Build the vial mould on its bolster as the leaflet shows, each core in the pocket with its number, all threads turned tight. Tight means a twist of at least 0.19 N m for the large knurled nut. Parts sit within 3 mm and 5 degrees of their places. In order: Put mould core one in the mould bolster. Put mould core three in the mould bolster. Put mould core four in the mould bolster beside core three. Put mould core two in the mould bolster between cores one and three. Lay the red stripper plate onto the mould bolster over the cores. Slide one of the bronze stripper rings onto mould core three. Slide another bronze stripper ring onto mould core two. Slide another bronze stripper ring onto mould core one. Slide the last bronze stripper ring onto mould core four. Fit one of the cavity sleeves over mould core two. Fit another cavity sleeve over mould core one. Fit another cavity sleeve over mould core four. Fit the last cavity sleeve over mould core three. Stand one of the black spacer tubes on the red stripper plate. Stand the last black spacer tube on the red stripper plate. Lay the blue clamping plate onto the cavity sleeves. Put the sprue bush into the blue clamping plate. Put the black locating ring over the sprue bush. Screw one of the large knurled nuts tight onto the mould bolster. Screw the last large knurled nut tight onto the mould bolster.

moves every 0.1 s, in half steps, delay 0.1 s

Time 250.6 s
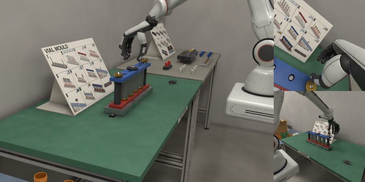C517 R500574637499600500406499535053t524534675i530607678m506608678r482608673l461611655e613466582

R548504496t493486501
R540502478t499487501
R524498467t504496501
R510498459t506504501
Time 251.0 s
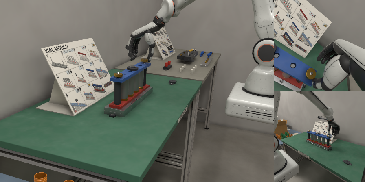C517 R509575636499600501406499535067t515519676i530607678m506608678r482608673l461611655e619464580

R490500461t505507501
R475498468t504507500
R464498485t504508500
R457498500t503509499
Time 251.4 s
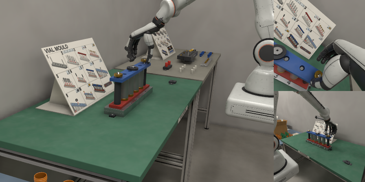C517 R506575628499600501406499534067t520520677i530607678m506608678r482608672l461611655e620463577

R463498520t501511499
R475496536t498510499
R495496544t495507499
R513498544t492502499
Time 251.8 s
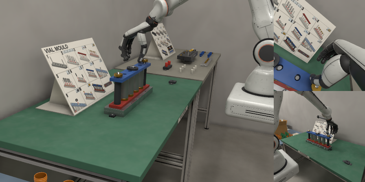C517 R499575632500600500406500535055t528531676i530607678m506608678r482608672l461611655e614465580

R529498535t491497500
R541500520t492492501
R545500501t495489501
R543502481t498488501
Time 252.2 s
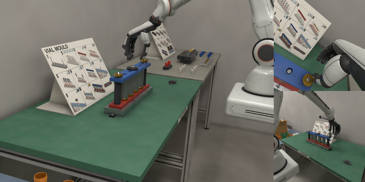C517 R505575639499600500406499535051t518536675i530607678m506608678r482608673l461611655e616465582

R528500466t502488501
R510500457t505491501
R489500457t507495501
R475498466t507500501
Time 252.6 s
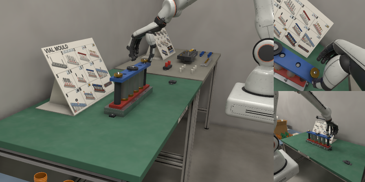C517 R509575632499600501406499534067t516520676i530607678m506608678r482608672l461611655e621463578

R464498483t505504501
R459498500t504507500
R466498521t501507500
R476498535t498508499
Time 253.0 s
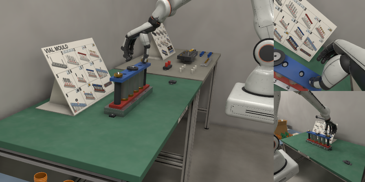C517 R502575629500600500406500535067t526519677i530607678m506608678r482608672l461611655e617464578

R496498542t495508499
R513498546t491506499
R532498538t489500500
R545500522t489494501
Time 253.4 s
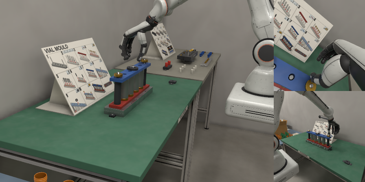C517 R500575637499600500406499535052t526535676i530607678m506608678r482608672l461611655e613466582

R546502497t492490501
R543502479t497489501
R528500466t501489501
R512500457t504492501
